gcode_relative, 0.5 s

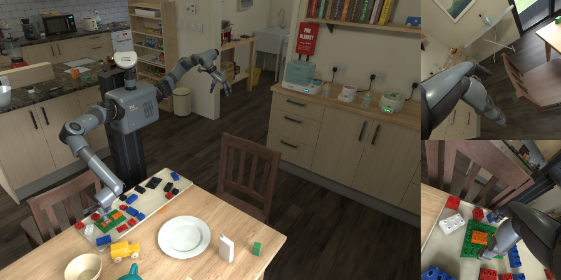R 415 -504 62, 0 1 -100, -93 37 1, 84, tips 17 -3 124, 28 96 125, 6 98 124, -13 40 67. L 432 378 432, 1 0 -100, -97 -26 -1, 96, tips 17 13 122, 29 -106 123, 6 -107 125, -18 -107 121. Base. Camera 1450 -944 1106, -54 66 -52, 77 64 0

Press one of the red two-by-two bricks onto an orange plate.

T1 G91 G1 X-35.3 Y-4.8 Z1.7 A-0.1 B0.1 C-30.2 S45.3
T1 M100 (thumb) 0.1 18.3 0.0
T1 M100 (index) -1.4 -15.8 0.1
T1 M100 (middle) 0.0 -17.4 0.0
